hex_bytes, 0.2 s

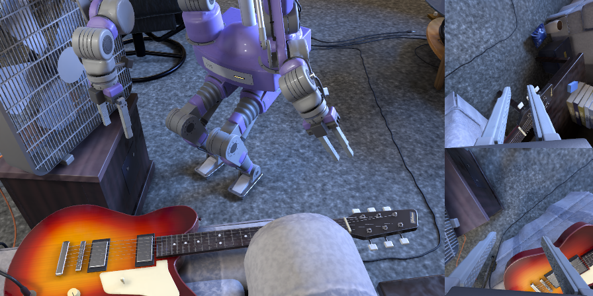R -302 627 791, 0 100 0, 78 0 -63, 80. L 289 705 743, 55 82 -19, 77 -58 -28, 28. Camera 828, -3 67 74, 100 4 0

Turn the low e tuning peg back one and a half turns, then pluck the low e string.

80080080080080080000062076B8BB61E8426FFA58
